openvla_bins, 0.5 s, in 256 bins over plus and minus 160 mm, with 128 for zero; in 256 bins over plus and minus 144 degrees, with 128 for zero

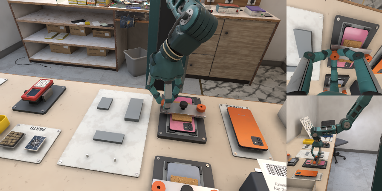R 67 18 570, 4 83 56, 88 24 -41, 19, tips 0 -16 151, 16 9 151, -17 10 151. Base. Camera 1208, 3 -80 -60

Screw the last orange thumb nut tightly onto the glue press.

129 128 129 126 171 160 7 128 128 128 128 128 128 128 128 128 128 128 128
